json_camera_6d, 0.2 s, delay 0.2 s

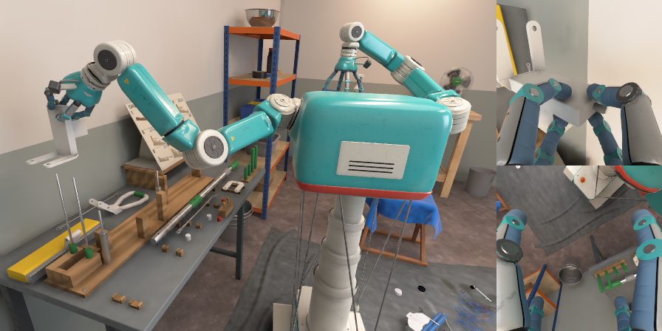R 378 -301 1150, -4 93 37, -99 -7 7, 126, tips 0 -73 123, 72 0 123, 0 72 123, -72 0 123. L -462 -136 708, -80 48 36, -56 -38 -74, 26, tips 0 20 122, 20 0 122, 0 -20 122, -19 0 123. Base. Camera 584, 4 -93 -37
{"right": {"position": [0.378, -0.301, 1.150], "rotation": [-0.092, 0.366, -0.926, -0.995, -0.071, 0.071], "gripper": 0.126, "thumb": [0.000, -0.073, 0.123], "index": [0.072, 0.000, 0.123], "middle": [0.000, 0.072, 0.123], "ring": [-0.072, 0.000, 0.123]}, "left": {"position": [-0.462, -0.136, 0.708], "rotation": [0.212, 0.793, -0.572, -0.560, -0.381, -0.736], "gripper": 0.026, "thumb": [0.000, 0.020, 0.122], "index": [0.020, 0.000, 0.122], "middle": [0.000, -0.020, 0.122], "ring": [-0.019, 0.000, 0.123]}, "base": [0.000, 0.000, 0.000]}

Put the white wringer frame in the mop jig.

{"right": {"position": [0.379, -0.301, 1.150], "rotation": [-0.092, 0.366, -0.926, -0.995, -0.072, 0.070], "gripper": 0.126, "thumb": [0.000, -0.073, 0.123], "index": [0.072, 0.000, 0.123], "middle": [0.000, 0.072, 0.123], "ring": [-0.072, 0.000, 0.123]}, "left": {"position": [-0.417, -0.131, 0.704], "rotation": [0.189, 0.805, -0.563, -0.581, -0.370, -0.725], "gripper": 0.011, "thumb": [0.000, -0.001, 0.111], "index": [-0.006, -0.001, 0.108], "middle": [-0.001, 0.010, 0.102], "ring": [0.010, -0.001, 0.104]}, "base": [0.000, 0.000, 0.000]}
